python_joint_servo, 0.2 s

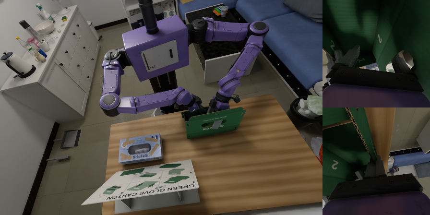R joints 87 17 76 107 -91 -52 27, 394 134 61, 8 54 -84, -99 15 0, 5. L joints 81 65 89 120 -83 -57 -34, 499 143 103, 33 -47 -82, 89 -13 43, 91. Torso joints 703. Base. Camera 810 -78 818, -57 -1 -82, 26 95 -20
right.servo_j([1.511, 0.298, 1.334, 1.867, -1.597, -0.907, 0.480])
right.gripper.move(0.005)
left.servo_j([1.409, 1.137, 1.552, 2.089, -1.446, -0.989, -0.590])
left.gripper.move(0.091)
torso.move(0.703)
base.move(0.000, 0.000, 0.000)

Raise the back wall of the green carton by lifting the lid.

right.servo_j([1.511, 0.296, 1.335, 1.862, -1.594, -0.908, 0.475])
right.gripper.move(0.000)
left.servo_j([1.405, 1.150, 1.543, 2.107, -1.446, -0.991, -0.588])
left.gripper.move(0.090)
